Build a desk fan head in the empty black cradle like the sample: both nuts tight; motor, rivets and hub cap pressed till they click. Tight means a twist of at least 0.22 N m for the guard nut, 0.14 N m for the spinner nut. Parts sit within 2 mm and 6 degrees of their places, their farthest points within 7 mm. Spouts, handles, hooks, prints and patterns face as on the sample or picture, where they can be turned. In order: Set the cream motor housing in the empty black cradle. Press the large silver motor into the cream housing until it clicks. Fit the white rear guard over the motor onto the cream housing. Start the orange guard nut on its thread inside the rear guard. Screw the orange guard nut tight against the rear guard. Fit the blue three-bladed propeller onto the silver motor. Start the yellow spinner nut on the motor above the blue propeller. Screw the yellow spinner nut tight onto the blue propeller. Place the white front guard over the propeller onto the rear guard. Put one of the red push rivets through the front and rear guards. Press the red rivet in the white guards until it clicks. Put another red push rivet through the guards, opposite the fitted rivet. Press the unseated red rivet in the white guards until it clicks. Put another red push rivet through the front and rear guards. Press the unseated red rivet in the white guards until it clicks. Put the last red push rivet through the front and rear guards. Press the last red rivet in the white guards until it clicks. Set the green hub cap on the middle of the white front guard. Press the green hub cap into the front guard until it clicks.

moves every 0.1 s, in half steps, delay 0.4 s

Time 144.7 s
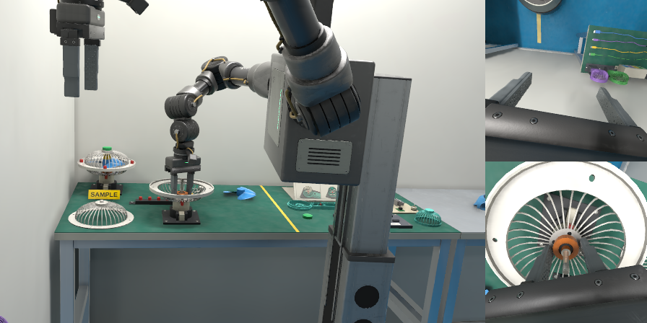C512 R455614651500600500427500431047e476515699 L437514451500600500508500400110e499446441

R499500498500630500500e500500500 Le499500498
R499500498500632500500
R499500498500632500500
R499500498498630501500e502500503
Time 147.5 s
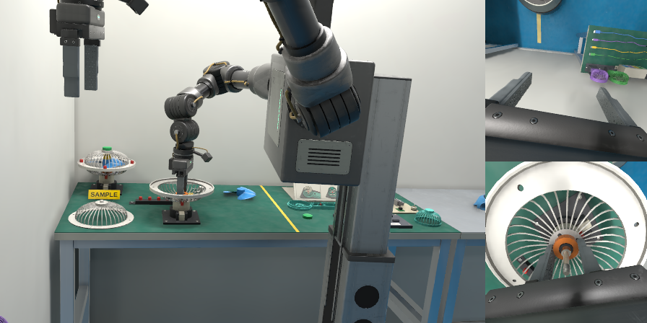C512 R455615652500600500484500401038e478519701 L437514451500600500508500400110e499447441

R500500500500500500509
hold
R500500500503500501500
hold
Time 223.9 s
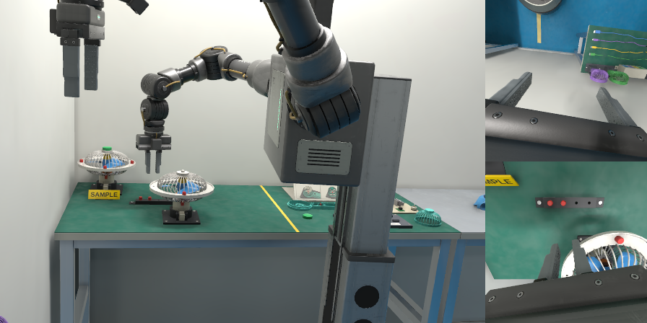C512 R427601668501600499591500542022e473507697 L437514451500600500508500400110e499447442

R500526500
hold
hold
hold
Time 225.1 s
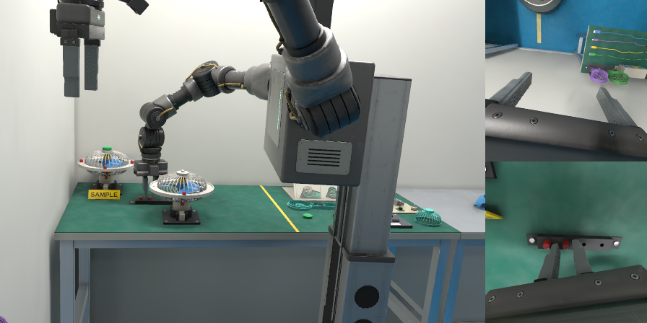C512 R423628683500600500589500545022e470520694 L437514451500600500508500400110e499447442

R500486500
R500470500
R500450500
R502436499500498500500
R503438493500490500500
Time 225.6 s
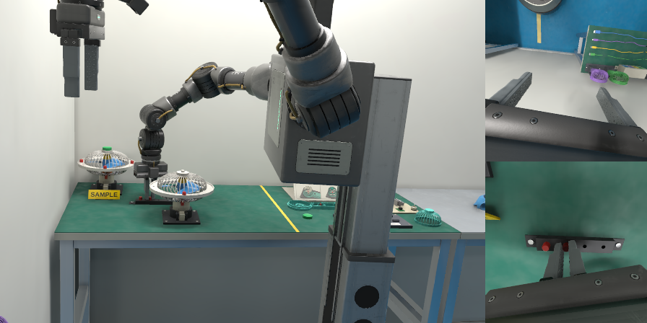C512 R423629683500600500589500545011e469521694 L437514451500600500508500400110e499447442

R503442483500478500500
R507436464500454500500
R511422445500430500500e507466503
R517414424500412500500
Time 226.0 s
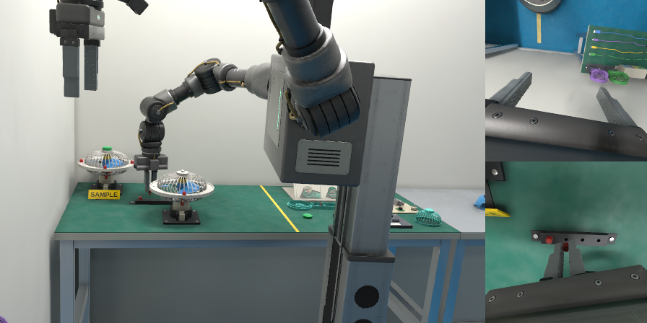C512 R423621683500600500589500546011e472516696 L437514451500600500508500400110e499447442

R522418411499406498500
R527438396501404497500
R530462389501406497500
R527498403500416500500
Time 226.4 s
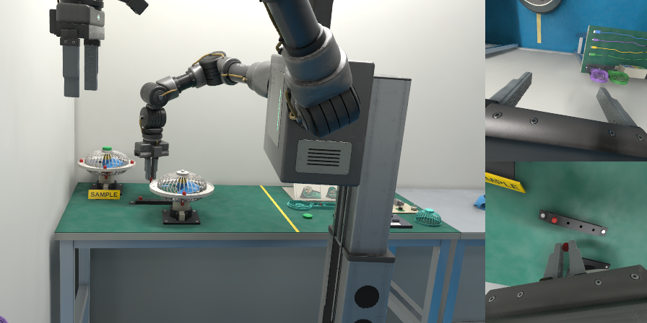C512 R424608676499600500572500569011e474509698 L437514451500600500508500400110e499447442

R521526426499428498500
R513540458499454498500e474512479
R507536481499476498500e484512487
R502522496498492501500e496508498
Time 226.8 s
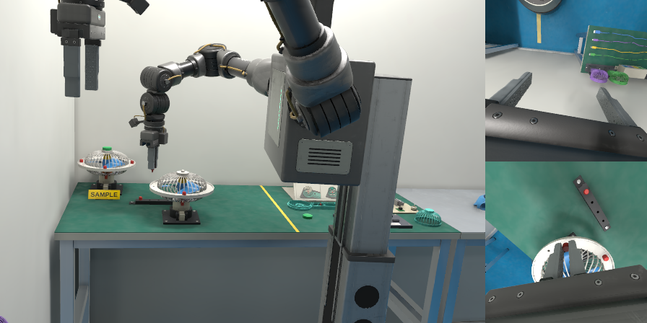C512 R429595657500600501516499599011e470503694 L437514451500600500508500400110e499447441

hold
hold
hold
hold
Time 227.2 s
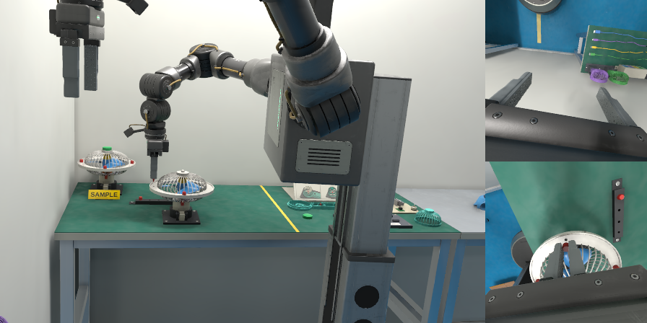C512 R432600647500600500480500598011e465504689 L437514451500600500508500400110e499447441

R500508500
R500518500
R501522502
R498518501
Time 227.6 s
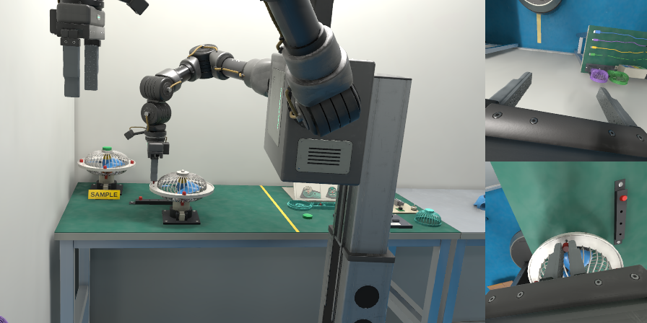C512 R432601647500600500479500598011e465505690 L437514451500600500508500400110e499446441

R500510500
hold
hold
R500500500
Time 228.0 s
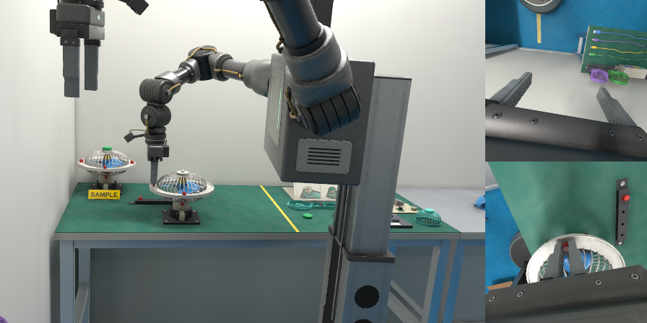C512 R432604647500600500479500598011e464506689 L437514451500600500508500400110e499447441

hold
R500500500500500500511
hold
hold
hold
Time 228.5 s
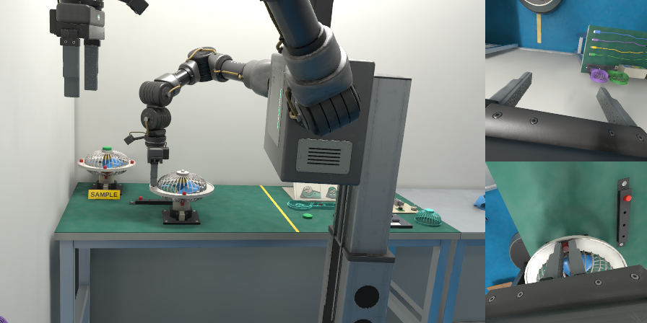C512 R432606647500600500479500598011e464507689 L437514451500600500508500400110e499446441

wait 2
R500494500
R500486500
R499482506
R496488512
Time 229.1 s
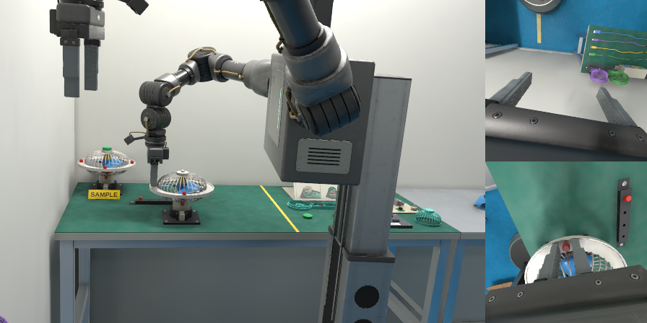C512 R432606647500600500479500598022e464507689 L437514451500600500508500400110e499446441

R495496518
R493502519
R494506513
R494510506
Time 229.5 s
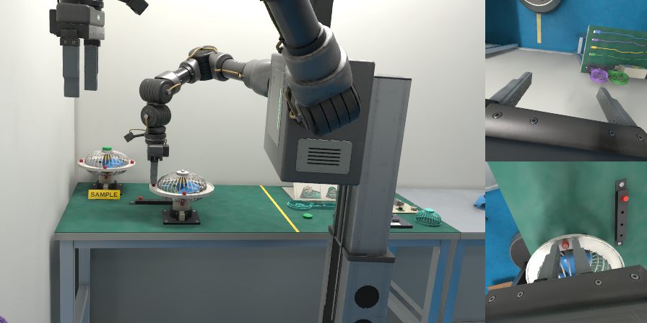C512 R432603647500600500479500598022e465506690 L437514451500600500508500400110e499446441

R496512501
R496516498
R497520499
R501522502
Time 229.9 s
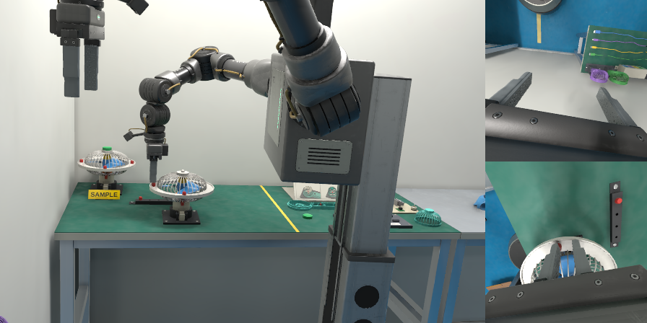C512 R431604651500600500479500598022e466506691 L437514451500600500508500400110e499446441

R503526501
R504532502
R504532502
R504532502
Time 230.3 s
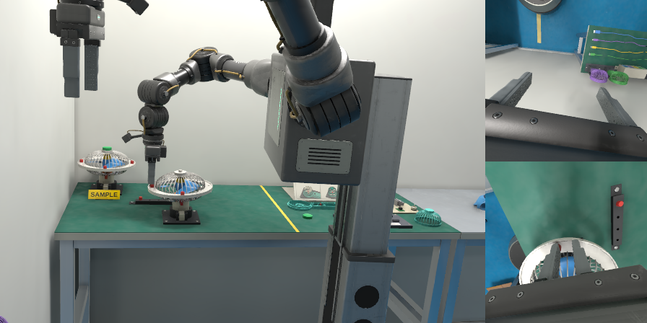C512 R429605650499600500479500598021e465507690 L437514451500600500508500400110e499446441

hold
hold
R504520502
R504508502
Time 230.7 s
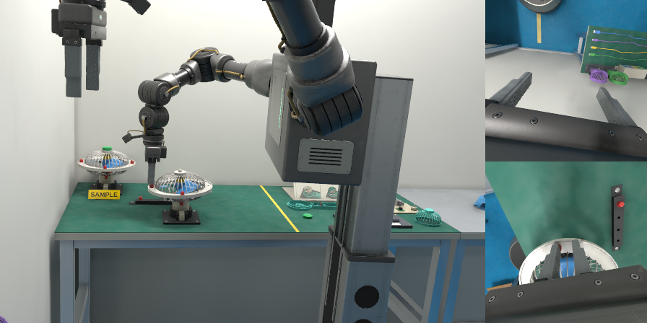C512 R429605650499600499479501598021e465508690 L438514451500600500508500400110e499446441

R507500503
R509494503
R511488502
R508484502
R503476501
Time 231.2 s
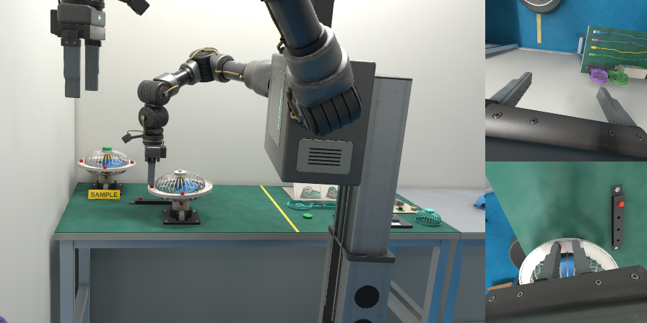C512 R429605650500600499479501598021e465508690 L437514451500600500508500400110e499447441

R497472507e506478501
R486474526
R475484550
R463512575
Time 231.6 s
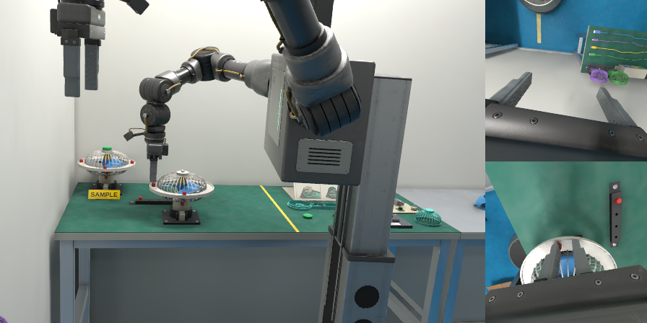C512 R431603650500600500479500598022e466507691 L437514451500600500508500400110e499447441

R455546592
R450574598
R448586592
R458586574
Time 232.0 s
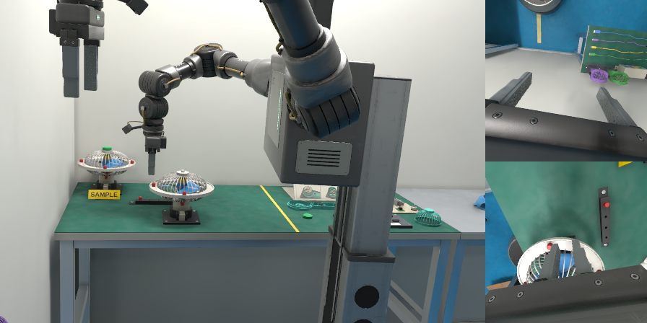C512 R428598657500600500479500598022e469504693 L437514451500600500508500400110e499447442

R472580555
R485564529
R495546511
R500524500
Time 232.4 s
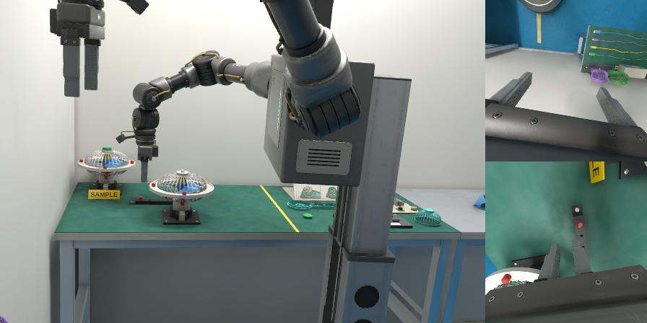C512 R418612675501600500479501598022e468510693 L437514451500600500508500400110e499447442

hold
hold
hold
R497510499
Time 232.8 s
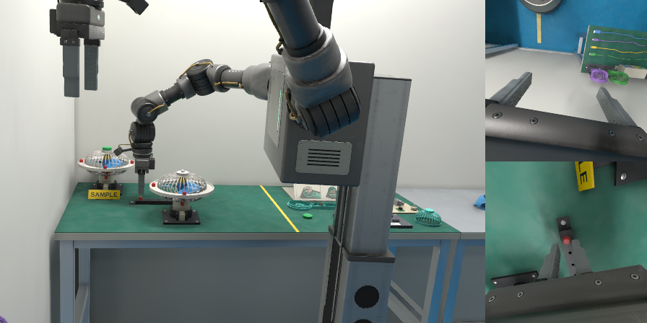C512 R415624681500600500479500598022e465518690 L437514451500600500508500400110e499447442

R497520502
R497526502
R499522503500502500478
R500514500
R500506500
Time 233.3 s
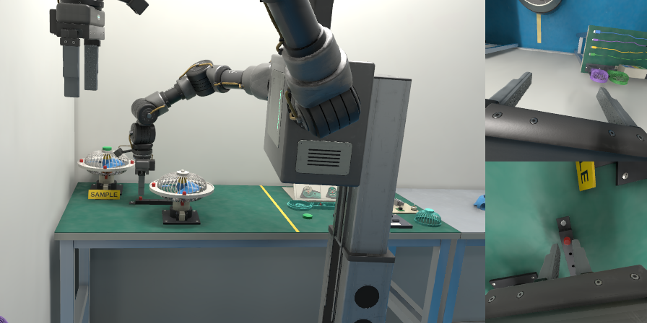C512 R415625681500600500479500598022e465519690 L437514451500600500508500400110e499447442

hold
hold
hold
hold
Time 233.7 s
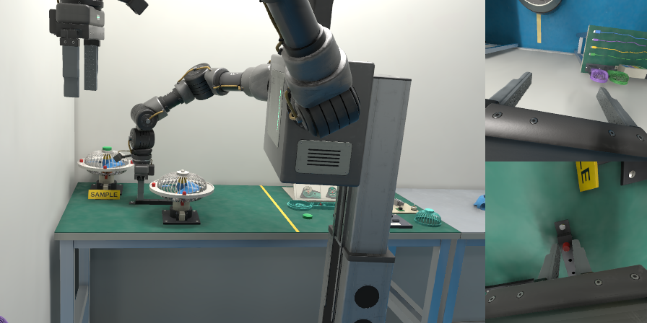C512 R415629681500600500480500598022e464522689 L437514451500600500508500400110e499447442

hold
R500498500
R500486500
R500468500
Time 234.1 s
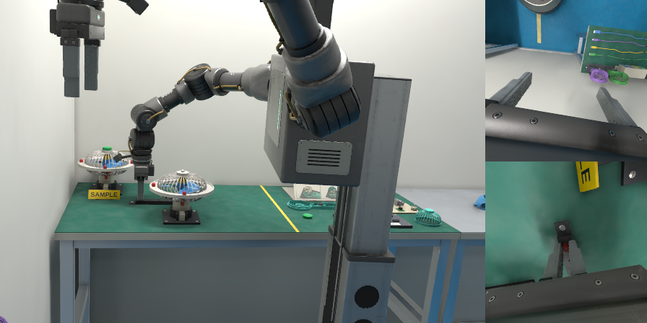C512 R415629681500600500480500598011e463522688 L437514451500600500508500400110e499447442

R500440500
R498418497
R481404482
R464404464
R451426451502502499500
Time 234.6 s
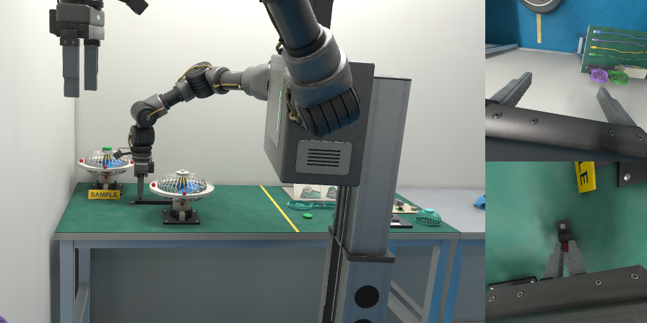C512 R415625681500600500480500598011e464521689 L437514451500600500508500400110e499447442

R449458448
R461494463
R477514479500502500500
R491516494
